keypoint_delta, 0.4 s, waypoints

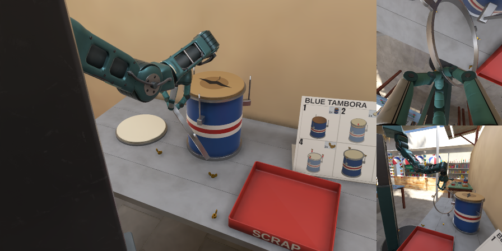R -77 507 880, -25 96 -11, 79 14 -59, 1, tips 0 -4 145, 13 7 151, -7 4 146. Base. Camera 831, -2 55 83, 100 4 0

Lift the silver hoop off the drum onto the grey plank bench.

R493533495483498518524505486t500517488i464479465m529483474 B500500500
